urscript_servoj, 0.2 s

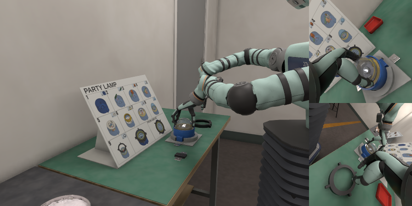R joints 20 92 -24 116 130 -58 -34, 399 -323 96, 0 0 -100, 38 93 0, 15, tips 13 20 104, 13 59 105, 6 36 63. L joints 82 13 -71 83 64 -88 93, 507 -131 70, 1 0 -100, -93 37 0, 66, tips 12 -1 105, 18 -81 107, 3 -78 105. Torso joints 220. Camera 582 876 401, 5 -97 -23, -100 -5 -1
servoj([0.3526, 1.6119, -0.4120, 2.0214, 2.2632, -1.0042, -0.5983]) # right
rq_move(207) # right
set_thumb([0.013, 0.020, 0.104]) # right
set_index([0.013, 0.059, 0.105]) # right
set_middle([0.006, 0.036, 0.063]) # right
servoj([1.4275, 0.2337, -1.2393, 1.4570, 1.1144, -1.5367, 1.6231]) # left
rq_move(47) # left
set_thumb([0.012, -0.001, 0.105]) # left
set_index([0.018, -0.081, 0.107]) # left
set_middle([0.003, -0.078, 0.105]) # left
set_torso([0.220])

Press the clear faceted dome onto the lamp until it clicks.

rq_move(206) # right
set_thumb([0.013, 0.019, 0.104]) # right
set_middle([0.005, 0.036, 0.062]) # right
servoj([1.4237, 0.2331, -1.2412, 1.4516, 1.1106, -1.5288, 1.6178]) # left
rq_move(93) # left
set_thumb([0.013, -0.019, 0.105]) # left
set_index([0.018, -0.072, 0.109]) # left
set_middle([0.003, -0.072, 0.105]) # left
